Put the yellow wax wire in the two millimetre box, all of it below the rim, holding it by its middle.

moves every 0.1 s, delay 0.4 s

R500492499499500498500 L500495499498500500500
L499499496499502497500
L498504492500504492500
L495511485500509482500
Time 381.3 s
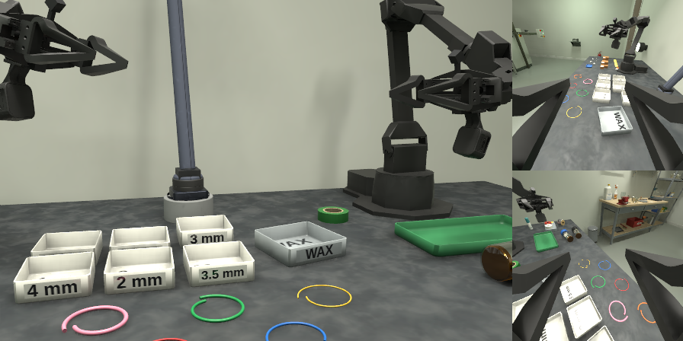C510 R457497398591526468472483406066 L555509429406512468468504595066

L491516481499514472500
L487520477496517463500
L485521475493519456500
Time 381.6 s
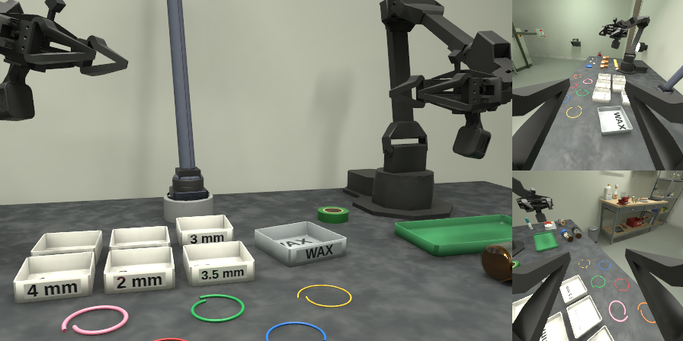C510 R457497398591526468472483406066 L555509429406512468469504595066

L485522474489519452500
L485521474485519450500
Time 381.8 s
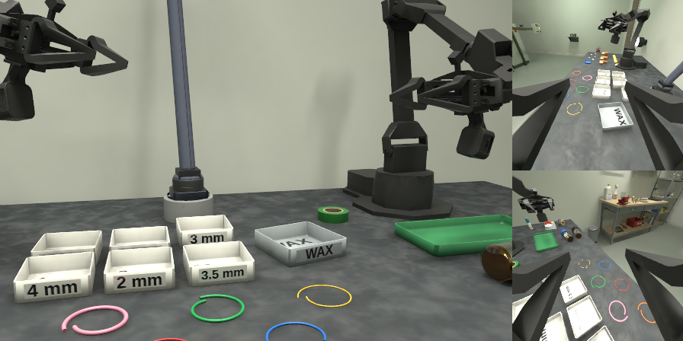C510 R457497398591526468472483406066 L555511428406519472472505596066

L485521473481518450500
L485519472478518450491
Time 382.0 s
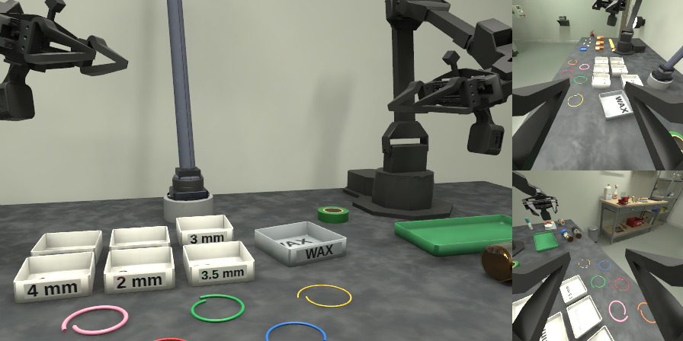C510 R457497398591526468472483406066 L553515425409535480482509598066

L485518472475519452500
L484518473473520453483
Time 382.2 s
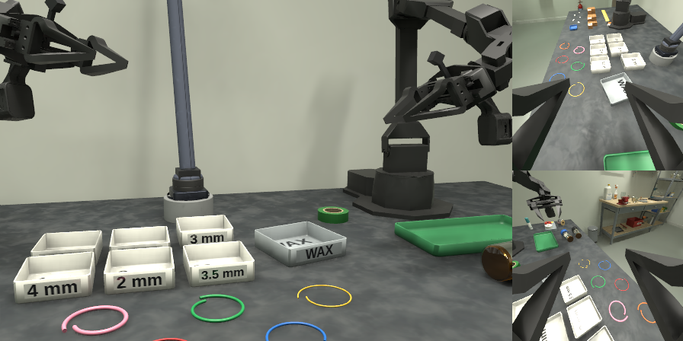C510 R457497398591526468472483406066 L551519421419557488495515599066

L484520474471522456500
L483522475471524458490
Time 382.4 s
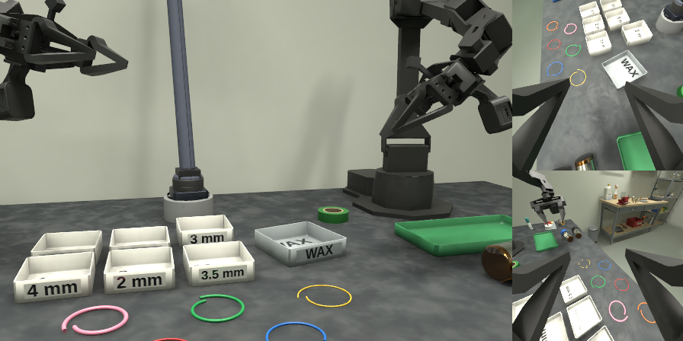C510 R457497398591526468472483406066 L549524418436576490511521597066

L483522476472526462500
L484525478474528464490
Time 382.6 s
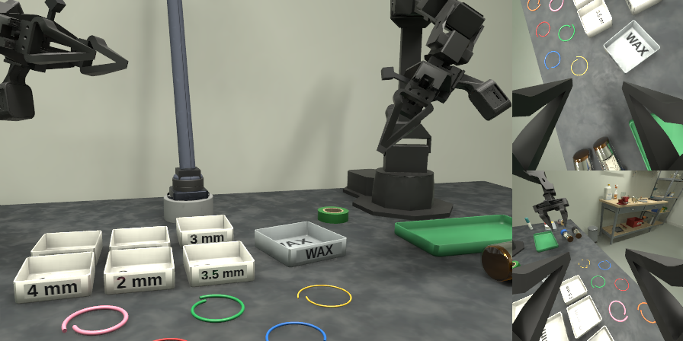C510 R457497398591526468472483406066 L547528415457589487527527593058

L485525479476529468500
L485526479478530472490
